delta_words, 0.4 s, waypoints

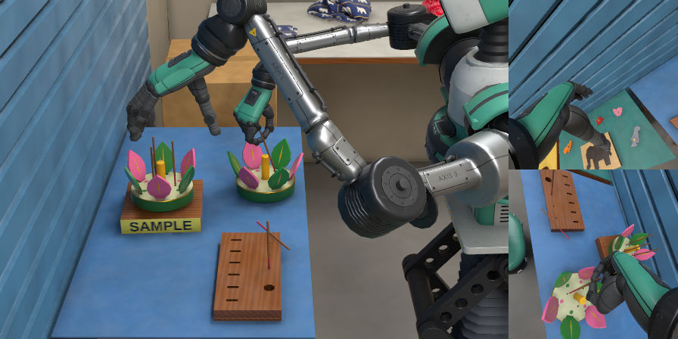R 7 866 1795, 19 96 19, -70 27 -66, 0, tips 18 37 106, 19 52 108, 7 45 63, -10 42 56, -22 42 51. L -127 525 1139, -1 100 0, 100 1 -3, 96, tips 15 12 123, 21 -106 124, 4 -106 125, -13 -107 122, -28 -104 102. Base. Camera 1831, -1 47 89, 100 1 0

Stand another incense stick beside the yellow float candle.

R right 4 down 20 away 5 tipaway 0t500505497i501494497m500500500r500500500l501500500 L right 0 B500500500
